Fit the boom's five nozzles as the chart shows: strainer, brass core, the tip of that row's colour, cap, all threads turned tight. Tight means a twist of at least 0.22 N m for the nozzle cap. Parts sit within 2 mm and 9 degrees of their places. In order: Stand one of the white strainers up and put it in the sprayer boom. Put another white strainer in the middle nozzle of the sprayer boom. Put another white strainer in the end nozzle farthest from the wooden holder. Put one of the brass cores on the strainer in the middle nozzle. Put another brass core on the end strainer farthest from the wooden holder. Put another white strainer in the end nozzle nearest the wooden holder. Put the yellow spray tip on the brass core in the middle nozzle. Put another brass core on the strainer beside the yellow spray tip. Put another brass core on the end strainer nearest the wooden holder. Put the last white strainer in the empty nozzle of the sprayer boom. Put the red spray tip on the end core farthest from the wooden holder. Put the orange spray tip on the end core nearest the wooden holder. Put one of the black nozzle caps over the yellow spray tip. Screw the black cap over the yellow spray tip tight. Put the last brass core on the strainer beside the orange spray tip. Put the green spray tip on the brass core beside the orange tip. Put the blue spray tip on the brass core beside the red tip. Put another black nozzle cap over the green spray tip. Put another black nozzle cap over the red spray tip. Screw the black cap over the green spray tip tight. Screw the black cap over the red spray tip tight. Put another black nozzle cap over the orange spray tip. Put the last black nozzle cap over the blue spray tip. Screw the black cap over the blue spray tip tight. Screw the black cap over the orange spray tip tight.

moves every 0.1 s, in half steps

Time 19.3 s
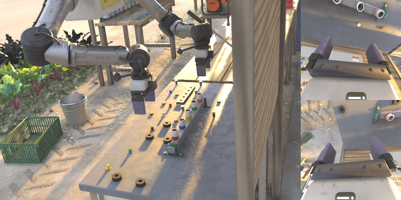C523 R478631540500600500532500595094e398567540 L543642641500600500532500595094e514602718

B500500492
hold
hold
hold
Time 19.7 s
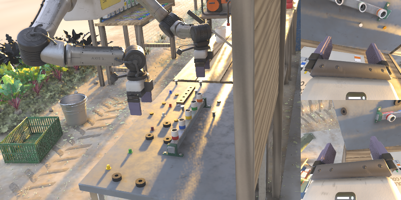C523 R476631539500600500533500594094e396567541 L542642640500600500533500594094e514602716

hold
R500498500
Re499502498 L500498500e502508499
Re498506494 Le504514500
Re498510494 Le506520500
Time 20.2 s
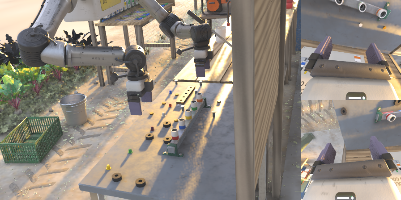C523 R476631540500600500533500594094e396567540 L542642640500600500533500594094e514603716

Re497510493 Le508522499
Re497512493 Le508526499
Re497514493 Le510530498
R500498500e497516493 Le509532496
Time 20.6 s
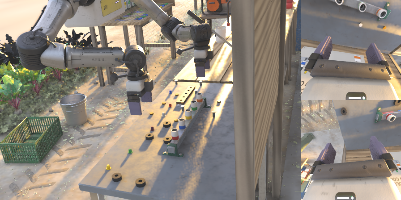C523 R476631540500600500533500594094e396570539 L542642640500600500533500594094e516608716

Re497516493 Le511532496
Re497516493 Le511532496
Re497518493 Le511532496
Re497518493 Le510532494
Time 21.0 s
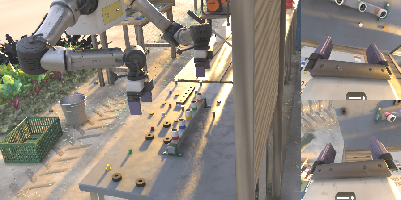C523 R476631540500600500533500594094e395574537 L542642640500600500533500594094e518615716

Re498518494 Le510532494
Re498518494 Le510530492
R500500500e499514496 Le508524493
R500502500e499512496 Le507520495
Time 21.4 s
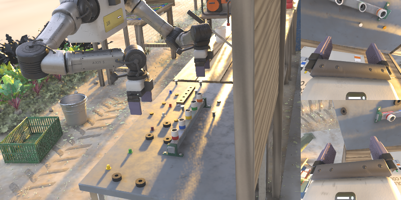C523 R476631540500600500533500594094e395577536 L542642640500600500533500594094e520621714

Re499510498 L500502500e505516496
R500502500e499510498 Le505514496
hold
hold
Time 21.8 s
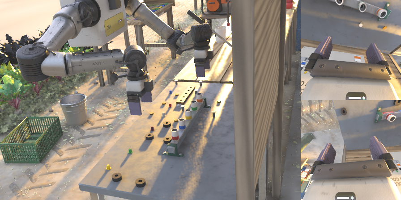C523 R476631540500600500533500594094e395579536 L542642640500600500533500594094e521624714

hold
hold
hold
E506501
E526503
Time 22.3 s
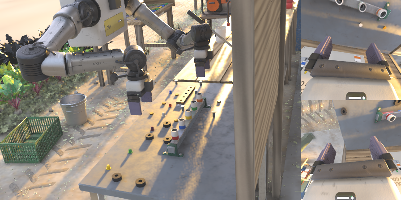C523 R476631540500600500533500594094e395579536 L542642640500600500533500594094e521624714

E555506
E588510
E618513
E643516
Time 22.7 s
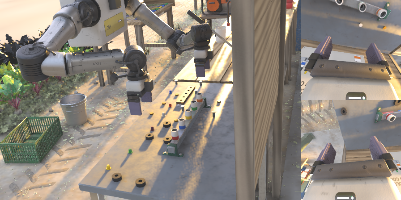C523 R476631540500600500533500594094e395579536 L542642640500600500533500594094e521624714

E659518
E666518
E663518
E651517
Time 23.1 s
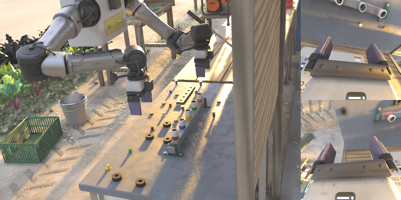C523 R476631540500600500533500594094e395579536 L542642640500600500533500594094e521624714

E630515
E603511
E569507
hold
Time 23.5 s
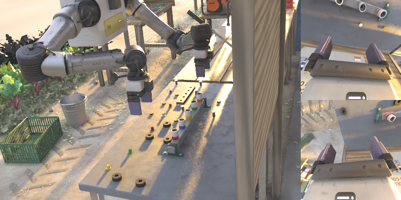C523 R476631540500600500533500594094e395579536 L542642640500600500533500594094e521624714

hold
hold
hold
hold
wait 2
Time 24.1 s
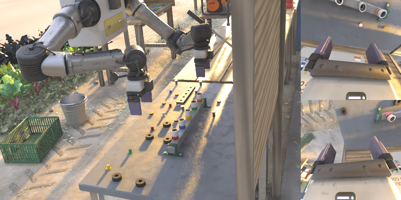C523 R476631540500600500533500594094e395579536 L542642640500600500533500594094e521624714

R496518502500500500460 L503512507500484500460e507498515
R493540503500502500460 L506526517500464500460e516496530
R487568506500502500460 L510540531500442500460e522492547
R484584507500504500500 L511550539500426500500e523488555
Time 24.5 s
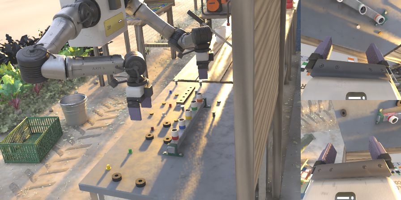C523 R475639540500600500534500594085e394581536 L543647643500600500511500599094e524623719

R479600507500504500460 L514562544500412500500e513496558
R479606507500504500460 L515568546500404500460e489520549
R479600507500504500466 L513562543500410500460e472534535
R483582506 L510552535500424500465e468536526
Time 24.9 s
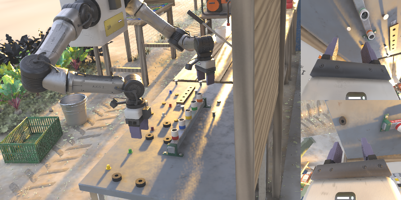C523 R470660542500600500537500593049e392590539 L546660652500600500449500586059e523626729

R488560503500502500500 L509536524500446500500
R493540503500502500500 L507526516500464500500
R496518502 L503512507500482500500
hold
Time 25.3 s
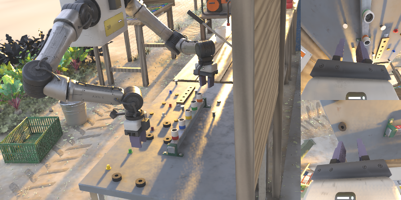C523 R469669542500600500538500592033e392595541 L548665656500600500426500568033e519630731

hold
L500500500500500500500
R500500500 L500502500
L504516498
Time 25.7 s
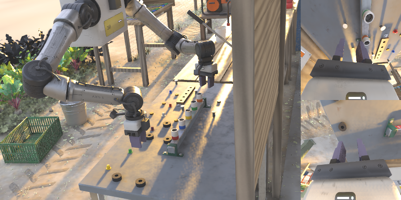C523 R469669542500600500538500592033e392595541 L548666656500600500426500567033e519630731

L505532498
L509552496
L514568496
L517582494
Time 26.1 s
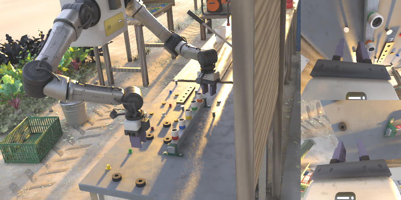C523 R469669542500600500538500592033e392595541 L550678655499600501426499567033e517631730

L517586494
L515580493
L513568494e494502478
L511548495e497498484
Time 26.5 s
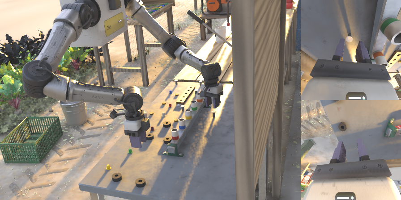C523 R469669542500600500538500592033e392595541 L553693654499600501426499567033e514633725

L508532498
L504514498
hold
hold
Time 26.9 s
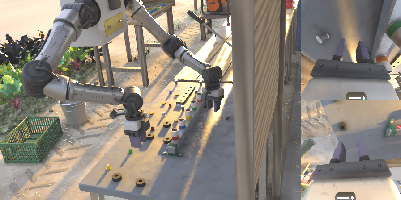C523 R469669542500600500538500592033e392595541 L554696654500600500426500568033e514633723

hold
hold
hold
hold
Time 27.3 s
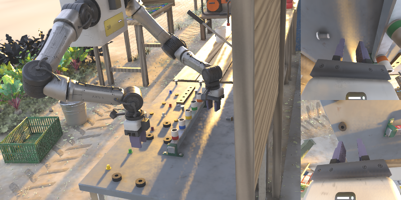C523 R469669542500600500538500592033e392595541 L554696654500600500426500567033e514633723

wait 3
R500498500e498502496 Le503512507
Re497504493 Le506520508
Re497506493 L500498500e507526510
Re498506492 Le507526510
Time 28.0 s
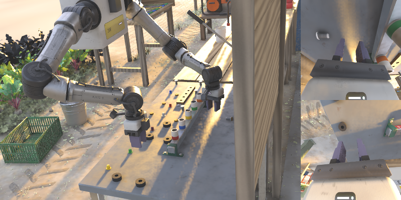C523 R469669542500600500538500592033e391596540 L554696654500600500426500567033e515636724

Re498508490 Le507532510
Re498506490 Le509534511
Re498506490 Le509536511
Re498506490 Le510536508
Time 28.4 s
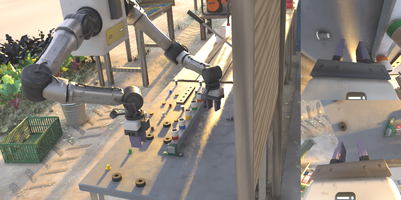C523 R469669542500600500538500592033e391597538 L554696654500600500426500567033e517643726

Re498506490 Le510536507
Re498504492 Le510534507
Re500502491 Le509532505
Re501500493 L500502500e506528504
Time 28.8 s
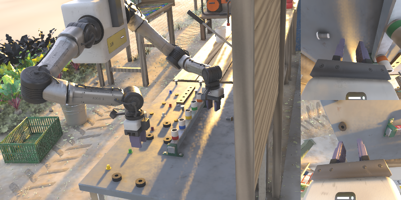C523 R469669542500600500538500592033e391598536 L554696654500600500426500567033e519650727

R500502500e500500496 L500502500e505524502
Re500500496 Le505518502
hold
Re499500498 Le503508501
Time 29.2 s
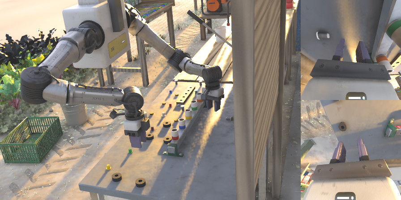C523 R469669542500600500538500592033e391598535 L554696654500600500426500567033e520654728

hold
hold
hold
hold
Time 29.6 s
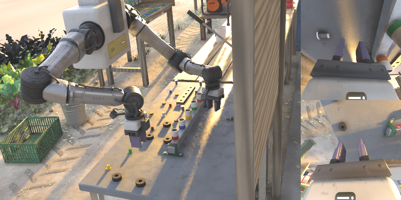C523 R469669542500600500538500592033e391598535 L554696654500600500426500567033e520655728

L500502500
L503502497500508500511
L507500492498524501500
L516496486498544501500
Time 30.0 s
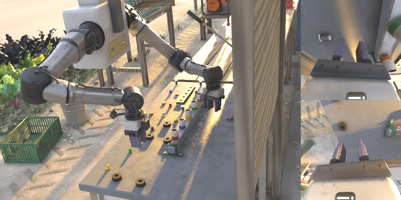C523 R469669542500600500538500592033e391598535 L554696653500600500431500573033e521654727

L522496481500566500500
L527496477500584500500
L531494472500598500500
L531494472500598500500
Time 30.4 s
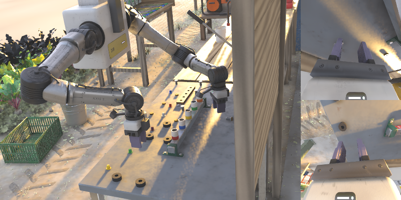C523 R469669542500600500538500592033e391598535 L561695648500600500490500599044e526647723

L529494476498588501500e525460473
L522496481498570501500e519468478
L517498488500550500500e512478483
L509500491500530500500
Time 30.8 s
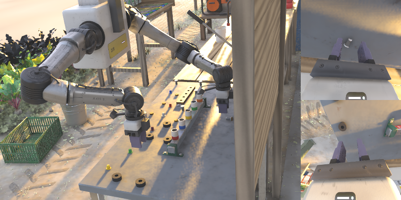C523 R469669542500600500538500592033e391598535 L565694644499600500535500594044e530641718

L502500495500514500500
hold
L500500500
hold
L509500496500506500489
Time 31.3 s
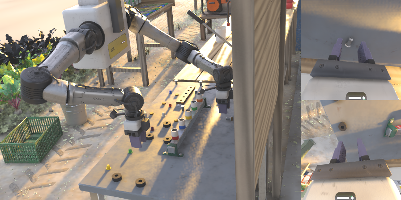C523 R469669542500600500538500592033e391598535 L565694644499600500538500592044e530640717

L525504487500522500500
L537510479499536498500
L540516477499540498500
L531520481500532500500
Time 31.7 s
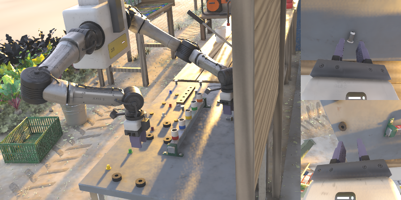C523 R469669542500600500538500592033e391598535 L571696640500600500557500582033e531636710

L516524491500516500500
L504526498
L499530503
L500530500
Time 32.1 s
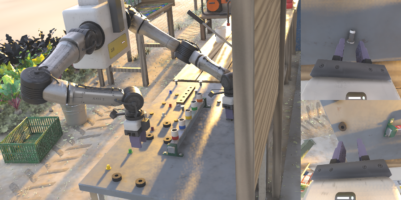C523 R469669542500600500538500592033e391598535 L573702639500600500562500578033e529636705

L499526498
L499520498
L499514503
L501508502500500500484
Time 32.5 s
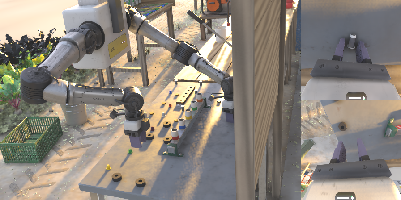C523 R469669542500600500538500592033e391598535 L573706639500600500562500578033e527637703

hold
hold
hold
hold
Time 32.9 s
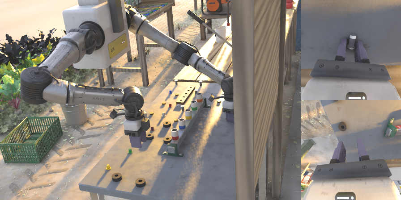C523 R469669542500600500538500592033e391598535 L573706639500600500562500578025e527637702

hold
hold
L500500500500500500496
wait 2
L500488500
L498474501500498500500
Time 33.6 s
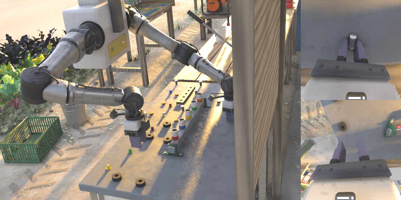C523 R469669542500600500538500592033e391598535 L573706639500600500562500578020e528637703

L498456501500486500500
L495450502500468500500
L486464504500438500500e508502527
L482486508500412500500
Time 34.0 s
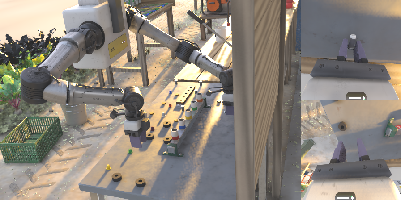C523 R469669542500600500538500592033e391598535 L571697640500600500535500594020e530637708

L478500510500400500500
L478502510500398500500
L477502508500396500500
L477500508500396500500e482528515
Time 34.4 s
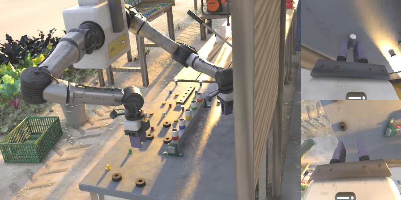C523 R469669542500600500538500592033e391598535 L567697641500600500463500593020e527643712

L477500508500396500500e483528515
L480502509500398500500e479528512
L484514507500412500500
L485524505500430500500
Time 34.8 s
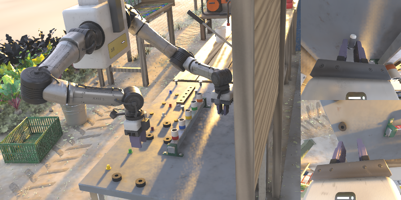C523 R469669542500600500538500592033e391598535 L563698643500600500416500555020e523648714

L490530502500460500500
L496530502500484500500
L503524501
L500518500
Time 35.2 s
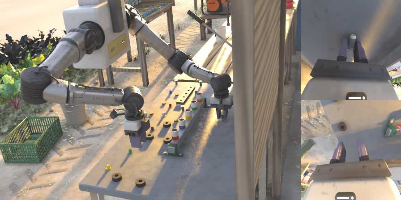C523 R469669542500600500538500592033e391598535 L562704644500600500408500539020e520651713

L499514498
L500512500
L500508500
L500506500
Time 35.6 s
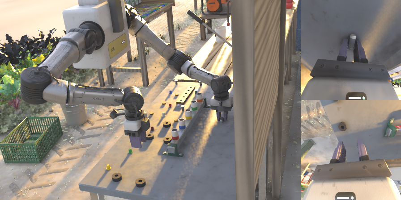C523 R469669542500600500538500592033e391598535 L562706643500600500408500539020e519652713

hold
L500500500500498500513
hold
L500500500500500500500
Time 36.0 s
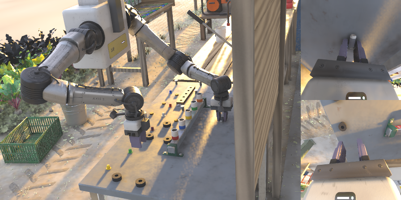C523 R469669542500600500538500592033e391598535 L562706643500600500407500538020e519652712

hold
hold
hold
hold
hold
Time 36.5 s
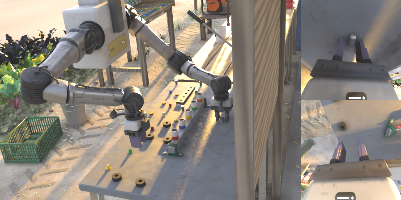C523 R469669542500600500538500592033e391598535 L562706643500600500408500538033e519652712

L500482500500500500503
L500464500496500502500
L499448498481500507500
L497446495461498516500
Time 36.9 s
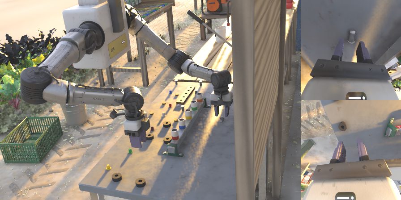C523 R469669542500600500538500592033e391598535 L562698643497600491408501538036e520652715

L496458491437496527500e489526558
L495474489419496535500e474536558
L496488491418496533500
L498494492427496529500
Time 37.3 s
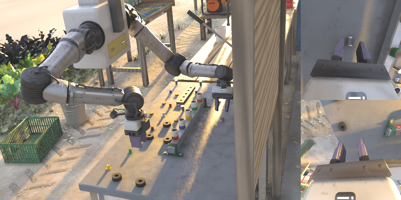C523 R469669542500600500538500592033e391598535 L561693641478579442407500536036e515658726

L498500492446498521500
L499504494464498512500
L499504498483500506500
L500504500495500503500
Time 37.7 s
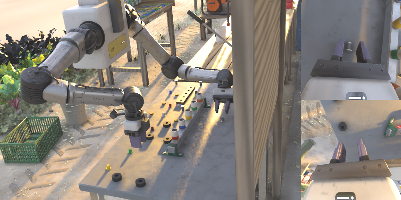C523 R469669542500600500538500592033e391598535 L561694640472562426406500535036e511662726

hold
hold
L500502500
L497506499
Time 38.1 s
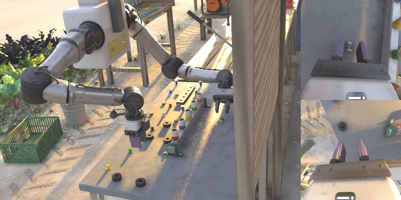C523 R469669542500600500538500592033e391598535 L561694640472561426406500535036e511662726

L499514498
L499520498
L500526500
L500530500
